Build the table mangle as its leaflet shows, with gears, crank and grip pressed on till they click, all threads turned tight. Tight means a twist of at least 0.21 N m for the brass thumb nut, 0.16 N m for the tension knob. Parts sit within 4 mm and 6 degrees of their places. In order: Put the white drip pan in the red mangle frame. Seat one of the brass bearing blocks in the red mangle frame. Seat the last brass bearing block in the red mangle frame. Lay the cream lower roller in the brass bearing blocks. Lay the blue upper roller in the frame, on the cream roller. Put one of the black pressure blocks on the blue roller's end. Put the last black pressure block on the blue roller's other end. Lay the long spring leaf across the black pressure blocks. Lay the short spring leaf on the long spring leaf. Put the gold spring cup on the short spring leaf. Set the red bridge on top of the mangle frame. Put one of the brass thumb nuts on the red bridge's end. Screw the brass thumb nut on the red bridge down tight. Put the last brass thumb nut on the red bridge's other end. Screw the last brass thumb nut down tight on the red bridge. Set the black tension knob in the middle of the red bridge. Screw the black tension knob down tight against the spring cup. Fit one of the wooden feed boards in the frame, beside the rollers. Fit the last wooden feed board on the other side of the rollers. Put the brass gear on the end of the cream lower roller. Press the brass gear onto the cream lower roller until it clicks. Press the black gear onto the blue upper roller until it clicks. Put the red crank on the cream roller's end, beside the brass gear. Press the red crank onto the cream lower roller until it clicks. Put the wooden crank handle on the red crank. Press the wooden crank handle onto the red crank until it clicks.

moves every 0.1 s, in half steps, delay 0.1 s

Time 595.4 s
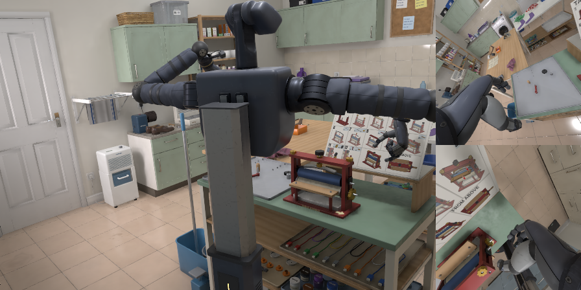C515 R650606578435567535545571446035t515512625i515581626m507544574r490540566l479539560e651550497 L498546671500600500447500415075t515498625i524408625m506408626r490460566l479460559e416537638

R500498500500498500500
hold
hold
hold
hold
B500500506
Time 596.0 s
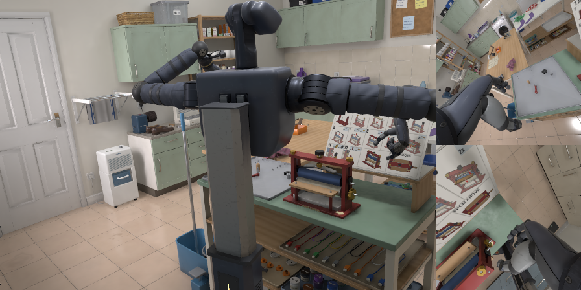C515 R651605578435568534546571446035t515512625i515581626m507544574r490540566l479539560e651550497 L499546671500600500447500415075t515498625i524408625m506408626r490460566l479460559e416537638

B500500517
B500500530
L496500500 B500500541
R497498503 B500500551
R497498503 B500500559
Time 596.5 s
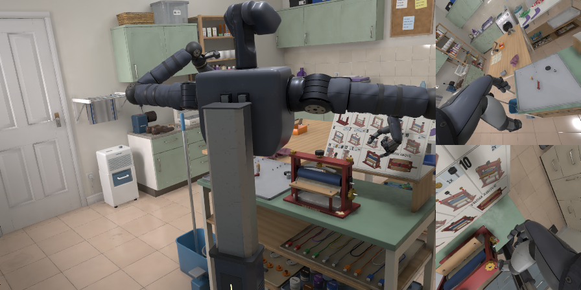C515 R648605589432568529550571450035t515512625i515581626m507544574r490540566l479539560e654550508 L488546669499600500453500411075t515498625i524408625m506408626r490460566l479460559e409537629

B500500566
L498500499 B500500571
B500500576
B500500578
R497500501 B500500579
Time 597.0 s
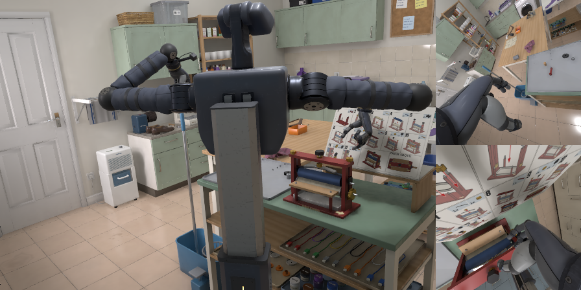C515 R630605620427568511561571464035t515512625i515581626m507544574r490540566l479539560e657550543 L456546658500600500477500403075t515498625i524408625m506408626r490460566l479460559e389537599

B500500578
B500500575
B500500570
B500500564
B500500556
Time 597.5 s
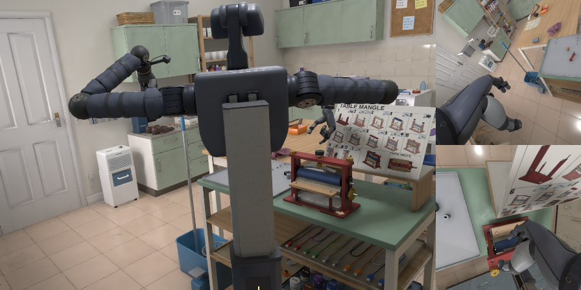C515 R602605649427568490568571483035t515512625i515581626m507544574r490540566l479539560e650550583 L424546636500600500505500400075t515498625i524408625m506408626r490460566l479460559e377537561

R503500499 B500500547
B500500537
R503500499 L502498501 B500500526
L504498502 B500500514
R505500498
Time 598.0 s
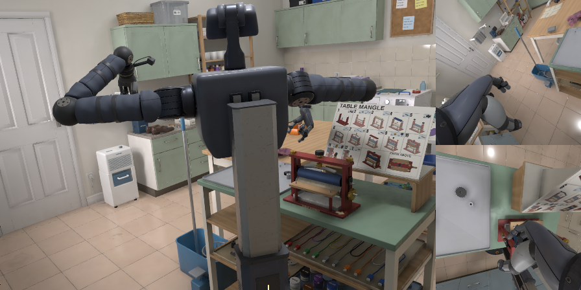C515 R583605662430568478570571494035t515512625i515581626m507544574r490540566l479539560e641550604 L410546620500600500522500402075t515498625i524408625m506408626r490460566l479460559e375537538

L504500502
hold
hold
hold
R498520519504496491500t500498500i500502500
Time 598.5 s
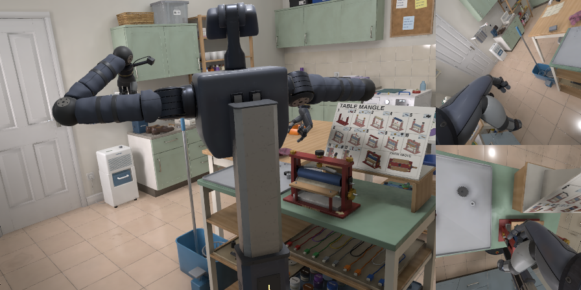C515 R583605662430568478570571495035t515512625i515581626m507544574r490540566l479539560e641549605 L410546619500600500523500403075t515498625i524408625m506408626r490460566l479460559e375537537

R500540541510492482500
R500554556514488478500
R497560562516486474500
R496564566514486471500
R495564567516486472500
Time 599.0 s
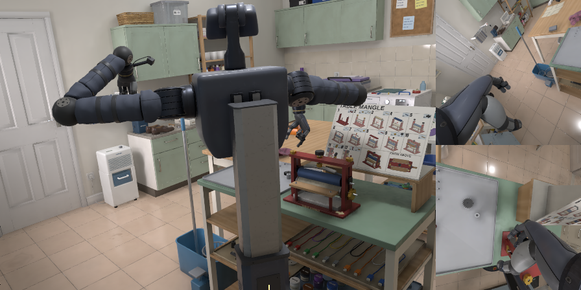C515 R583616673443579479580559507037t515511625i515583626m507544574r490540566l479539560e634556613 L410546619500600500522500403075t515498625i524408625m506408626r490460566l479460559e375537537

R495566567516484472500
R497570568517484470500
R498570571517486470500
R498570571516486472500
R498568566516484472500e438526539
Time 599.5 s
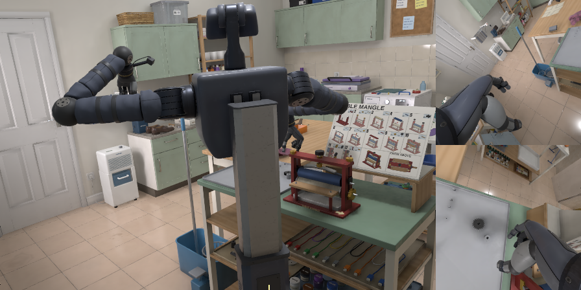C515 R583635691468593485590535525038t515511625i515583626m507544574r490540566l479539560e620566626 L410546619500600500522500403075t515498625i524408625m506408626r490460566l479460559e375537537

R497566562519484471500
R498560556518486473500
R499558548515488476500
R500554535513490480500
R501550522512492483500
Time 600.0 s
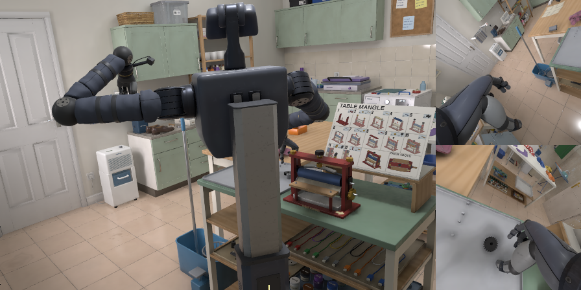C515 R583652707492600495591509541038t515511625i515583626m507544574r490540566l479539560e603574634 L410546619500600500522500403075t515498625i524408625m506408626r490460566l479460559e375537537

R502532510
R501510503
hold
hold
R501518503
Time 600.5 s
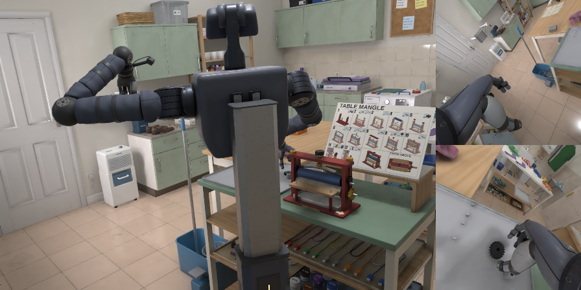C515 R584659711500600500590500544038t515511625i515583626m507544574r490540566l479539560e597578635 L410546619500600500522500403075t515498625i524408625m506408626r490460566l479460559e375537537

R501534507
R499540506
R499534502501500498500
R500528500
R503520499
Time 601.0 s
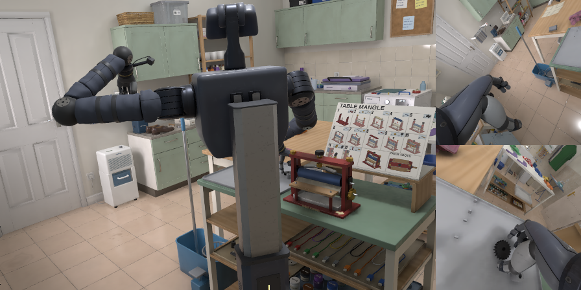C515 R584667712500600500590500544038t515511625i515583626m507544574r490540566l479539560e591581635 L409546619500600500522500403075t515498625i524408625m506408626r490460566l479460559e375537537

R501510498
hold
Rt500504500i500496500
Rt500505500i500495500
Ri500495500
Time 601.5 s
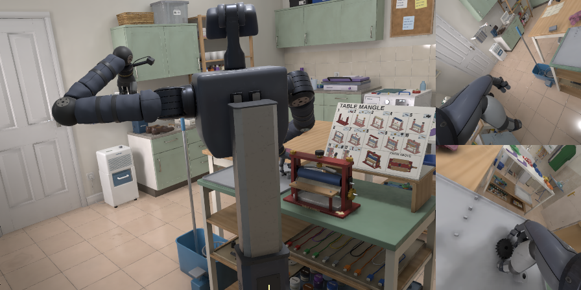C515 R584669712500600500590500544037t515511625i515582626m507544574r490540566l479539560e589582635 L410546619500600500522500403075t515498625i524408625m506408626r490460566l479460559e375537537

Rt500504500i500495500
Rt500504500i500495500
Rt500504500i500495500
Rt500504500i500495500
Rt500505500i500494500
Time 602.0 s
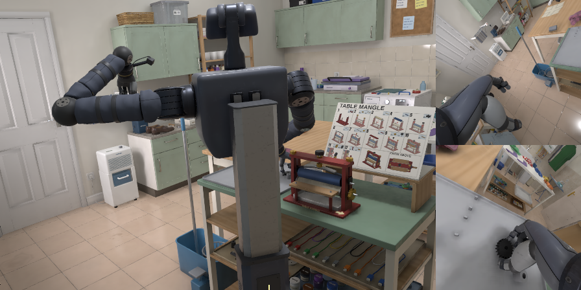C515 R584669712500600500590500544028t515516625i515574626m507544574r490540566l479539560e589582635 L409546619500600500522500403075t515498625i524408625m506408626r490460566l479460559e375537537

Rt500505500i500494500
Rt500502499i500498499
Rt501509499i501491498m500500499r500500499l500500499
Rt501517497i502484496m500500497r500500497l501500497
Rt502522495i503480494
